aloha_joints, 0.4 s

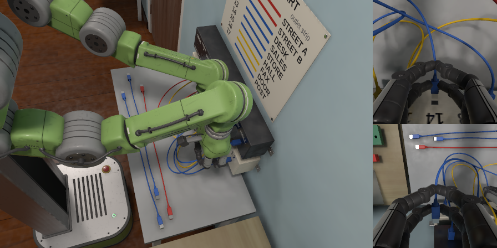R joints 8 -21 72 65 111 158 13, 462 -255 257, 0 0 -100, 0 100 0, 0, tips 19 -2 146, 18 7 146, -18 12 146, -18 -11 146. L joints -31 16 42 28 33 -105 -27, 524 -64 117, 0 0 -100, 1 100 0, 0, tips 19 4 147, 18 -4 147, -18 -11 146, -18 12 146. Torso joints 804. Base. Camera 254 -530 925, 23 49 -84, 95 -29 10
[-0.534, 0.287, 0.741, 0.486, 0.573, -1.827, -0.474, 0.00, 0.019, 0.004, 0.147, 0.018, -0.004, 0.147, -0.018, -0.011, 0.146, -0.018, 0.012, 0.146, 0.148, -0.358, 1.256, 1.134, 1.940, 2.758, 0.227, 0.00, 0.019, -0.002, 0.146, 0.018, 0.007, 0.146, -0.018, 0.012, 0.146, -0.018, -0.011, 0.146, 0.804, 0.000, 0.000, 0.000]

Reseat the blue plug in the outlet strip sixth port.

[-0.526, 0.326, 0.709, 0.468, 0.565, -1.811, -0.489, 0.00, 0.019, -0.028, 0.123, 0.018, 0.040, 0.110, -0.018, 0.032, 0.115, -0.018, -0.031, 0.115, 0.148, -0.358, 1.256, 1.134, 1.940, 2.758, 0.227, 0.00, 0.019, 0.028, 0.124, 0.018, -0.036, 0.113, -0.018, -0.031, 0.115, -0.018, 0.032, 0.115, 0.804, 0.000, 0.000, 0.000]
